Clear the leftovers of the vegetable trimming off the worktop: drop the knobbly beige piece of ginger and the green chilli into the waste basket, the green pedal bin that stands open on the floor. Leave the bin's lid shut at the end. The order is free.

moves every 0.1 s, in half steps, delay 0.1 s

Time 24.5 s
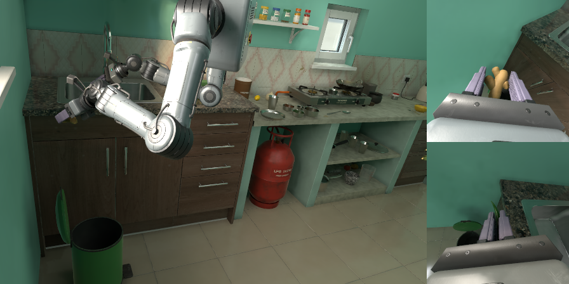C525 R382614600419558488463465586012e513604597 L385619521428560533540498592051e487588436

R500502500 L500502500
R500506500e500506500 L500506500e500506500
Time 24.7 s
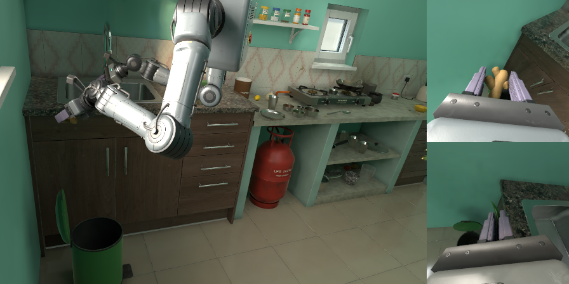C525 R382614600419558488463465586012e513604597 L385619520428560533540498592051e487588436

R500512500e500514500 L500512500e500514500
R500518500e500520500 L500518500e500520500
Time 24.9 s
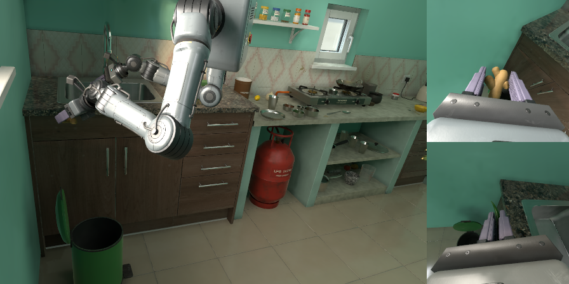C525 R382615600419558488463465586012e513606597 L385620520428560533540498592051e487589436

R500524500e500526500 L500524500e500526500
R500532500e500532500 L500532500e500532500
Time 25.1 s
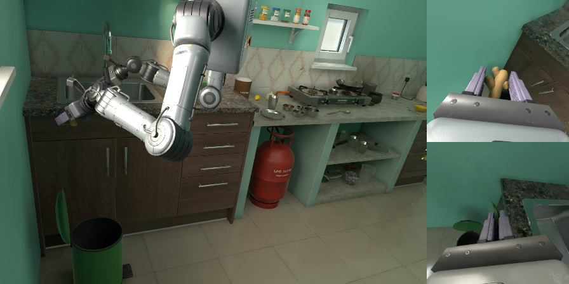C525 R382617600419558488463465586012e513608597 L385623520428560533540498592051e487592436

R500538500e500538500 L500538500e500538500
R500542500e500540500 L500542500e500540500
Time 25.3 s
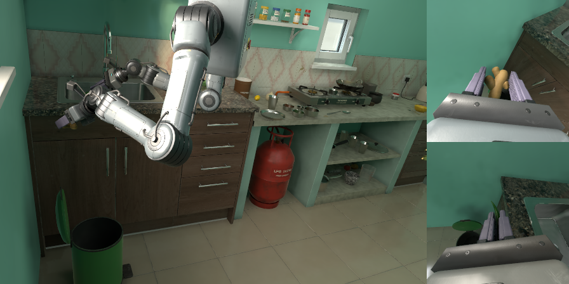C525 R382621600419558488463465586012e513612597 L385627520428560533540498592051e487596436

R500548500e502540500 L500548500e502540500
R500548500e502540500 L500548500e502540500
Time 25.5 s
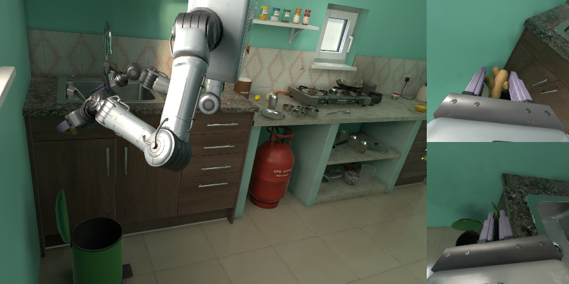C525 R382626600419558488463465586012e513617597 L385632520428560533540498592051e487601436

R500544500e502540500 L502544500e500540500
R500540500e500540500 L500538500e500540500
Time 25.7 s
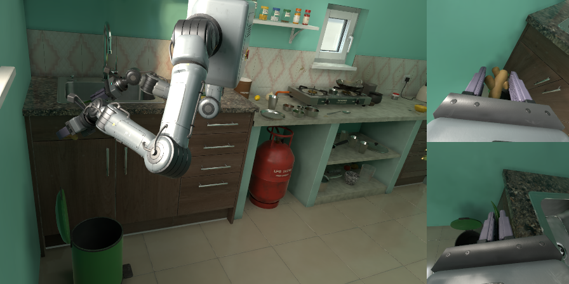C525 R382631600419558488463465586012e514621597 L385637520428560533540498592051e487605436

R500538500e500540500 L500536500e500540500
R500538500e500540500 L500538500e500540500
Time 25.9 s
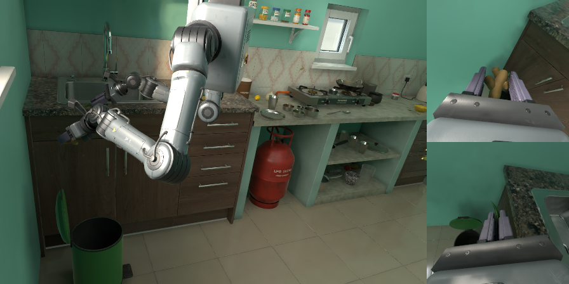C525 R382636600419558488463465586012e514626597 L385642520428560533540498592051e487610436

R500540500e500540500 L500540500e500540500
R500542500e500540500 L500540500e500540500
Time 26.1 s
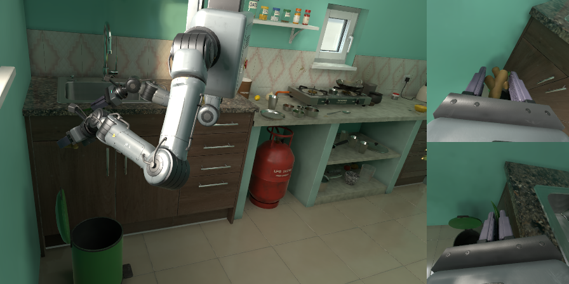C525 R382640600419558488463465586012e514630597 L385646520428560533540498592051e487614436

R500542500e500540500 L500542500e500540500
R500540500e500540500 L500540500e500540500
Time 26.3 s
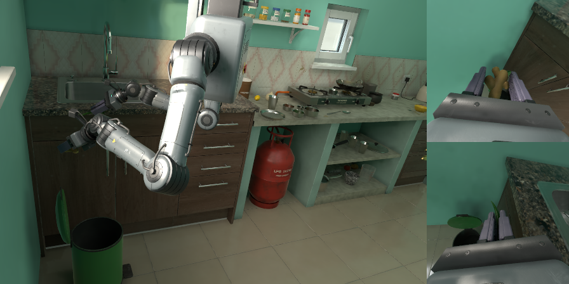C525 R382645600419558488463465586012e514635597 L385651520428560533540498592051e487619436

R500538500e500540500 L500538500e500540500
R500540500e500540500 L500540500e500540500
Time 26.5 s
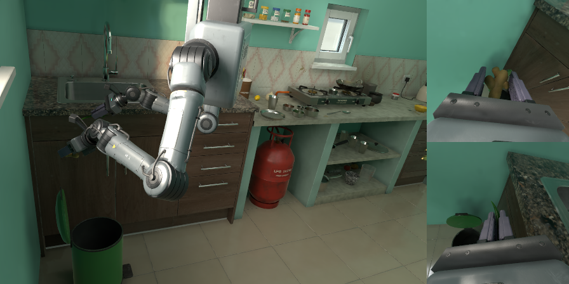C525 R382650600419558488463465586012e514639597 L385655520428560533540498592051e487623436

R500540500e500540500 L500540500e500540500
R500538500e500540500 L500538500e500540500
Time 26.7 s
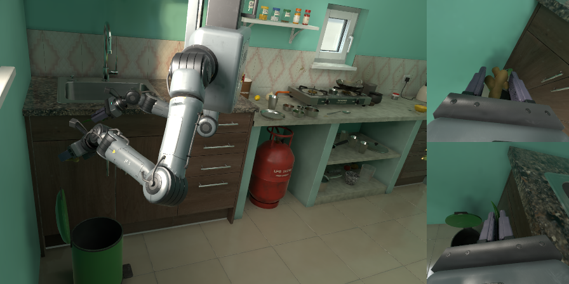C525 R382654600419558488463465586012e514644597 L385660520428560533540498592051e487628436

R500536500e500540500 L500536500e500540500
R500540500e500540500 L500540500e500540500
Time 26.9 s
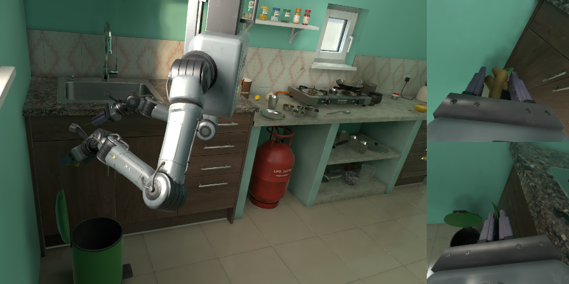C525 R382658600419558488463465586012e514648597 L385664520428560533540498592051e487632436

R500542500e500540500 L500542500e500540500
R500540500e500540500 L500540500e500540500
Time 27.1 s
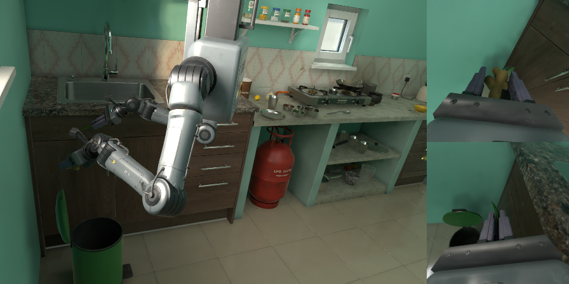C525 R382664600419558488463465586012e514653597 L385670521428560533540498592051e487637436

R500538500e500540500 L500538500e500540500
R500538500e500540500 L500538500e500540500
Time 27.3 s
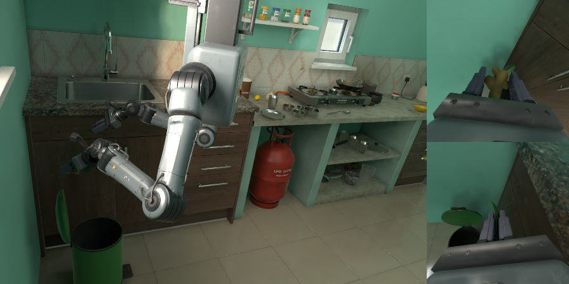C525 R382667600419558488463465586012e514657597 L385673521428560533540498592051e487641436

R500542500e500540500 L500540500e500540500
R500540500e500540500 L500540500e500540500
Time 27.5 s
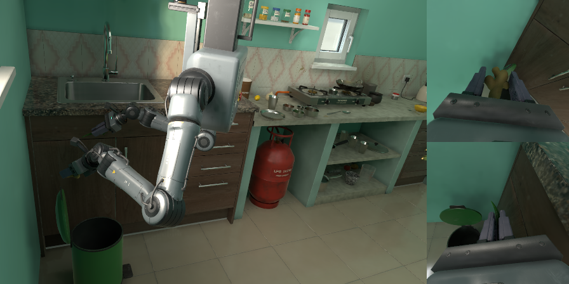C525 R382672600419558488463465586012e514662597 L385677521428560533540498592051e487646436

R500538500e500540500 L500538500e500540500
R500540500e500540500 L500540500e500540500
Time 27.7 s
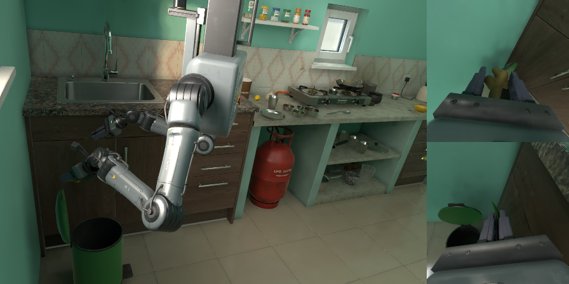C525 R382676600419558488463465586012e514666597 L385682521428560533540498592051e487650436

R500542500e500540500 L500542500e500540500
R500540500e500540500 L500538500e500540500
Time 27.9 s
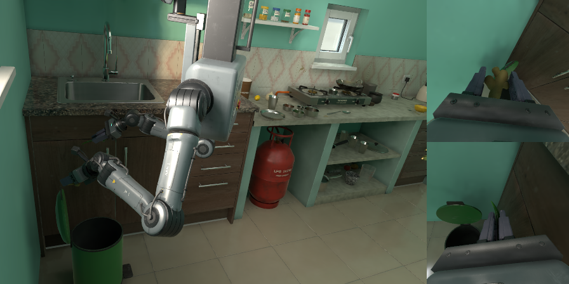C525 R382681600419558488463465586012e514671597 L385687521428560533540498592051e487655436

R500538500e500540500 L500538500e500540500
R500538500e500540500 L500540500e500540500
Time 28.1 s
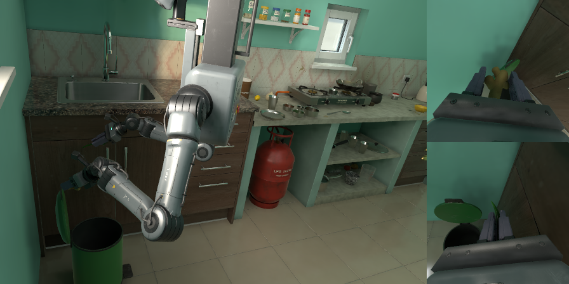C525 R382685600419558488463465586012e514675597 L385691521428560533540498592051e487659436

R500538500e500540500 L500540500e500540498
R500540500e500540500 L500540500e500540498
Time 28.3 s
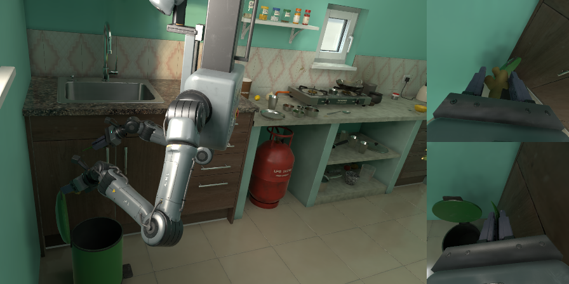C525 R382690600419558488463465586012e514680597 L385695521428560533540498592051e487664436

R500542500e500540500 L500540500e500540500
R500540500e500540500 L500540500e500540500
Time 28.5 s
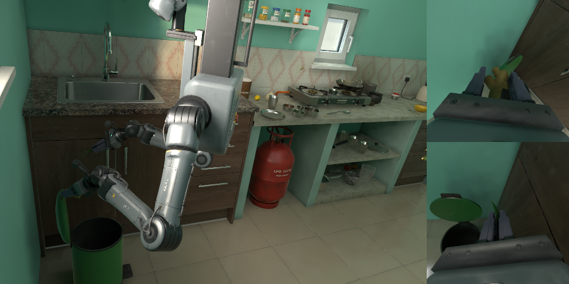C525 R382694600419558488463465586012e514684597 L385700521428560533540498592051e487668436

R500540500e500540500 L500540500e500540500
R500540500e500540500 L500538500e500540500
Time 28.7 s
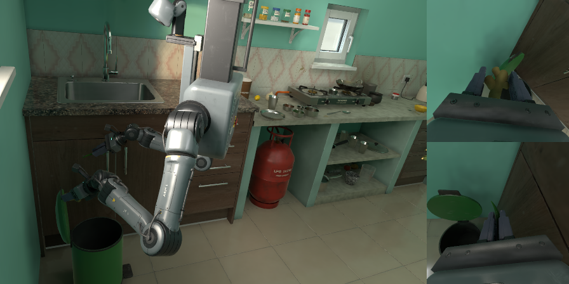C525 R382699600419558488463465586012e514689597 L385704521428560533540498592051e487673436

R500540500e500540500 L500540500e500540500
R500538500e500540500 L500538500e500540500
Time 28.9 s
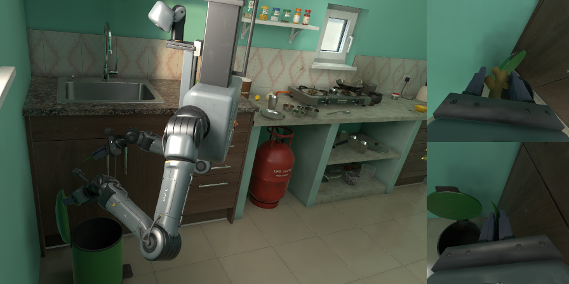C525 R382704600419558488463465586012e514693597 L385710521428560533540498592051e487677436

R500534500e498540500 L500534500e500538498
R500528500e496540501 L500528500e498538498
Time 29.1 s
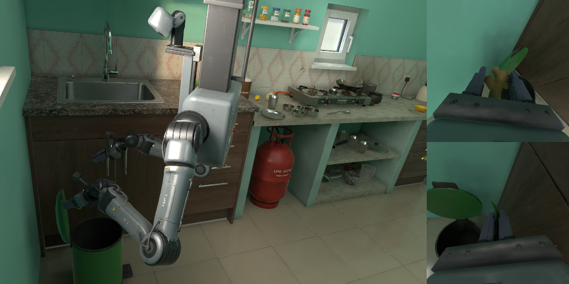C525 R382707600419558488463465586012e514698597 L385713521428560533540498592051e487682436

R500522500e498530498 L500522498e498530498
R500514500e498518498 L500514500e500518500
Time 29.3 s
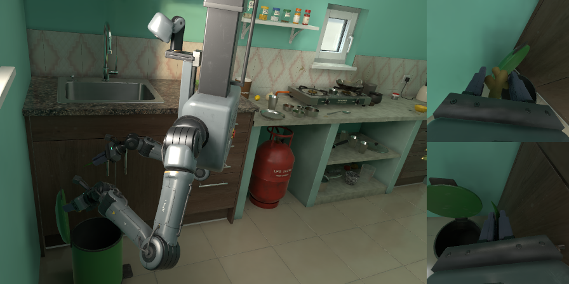C525 R382710600419558488463465586012e513701597 L386716521428560533540498592051e487685436

R498508500 L500508500
hold
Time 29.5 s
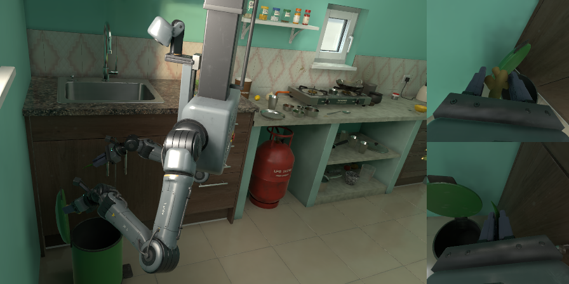C525 R382711600419558488463465586012e513702597 L386717520428560533540498592051e487686436

hold
hold
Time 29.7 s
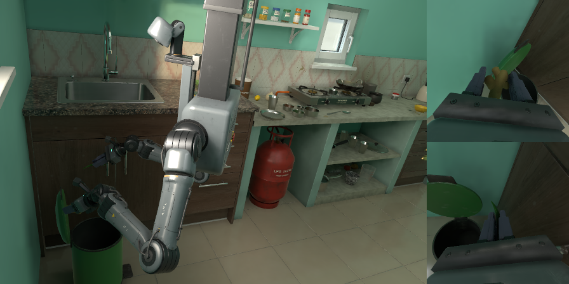C525 R382712600419558488463465586012e513702597 L385717520428560533540498592051e487686436

hold
R521518503502494502500 L507532531502504502500
R541534505504490501500 L512562563502508502500
